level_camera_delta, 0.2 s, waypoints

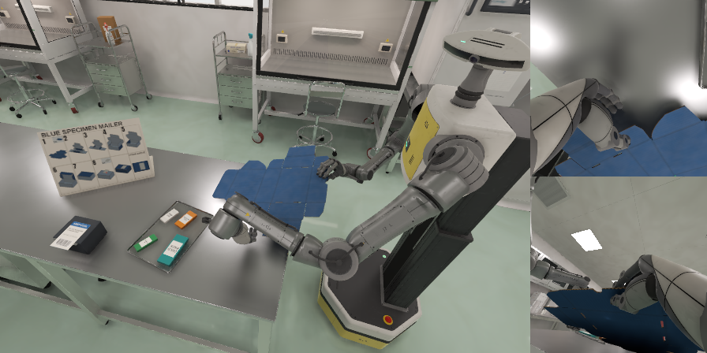R 279 750 850, -77 17 -62, -27 -96 7, 0, tips 18 44 134, 26 57 135, 6 58 136, -11 59 131. L -53 803 632, 25 34 91, -21 -89 40, 55, tips 13 -15 134, 25 -86 135, 6 -86 136, -11 -87 131. Base. Camera 894, 2 66 75, 100 -3 0

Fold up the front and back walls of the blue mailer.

R499500501500500500500t501526488i496487494m499491495r500498499 L506525542500500498501t500500500i500500500m500500500r500500500 B500500500
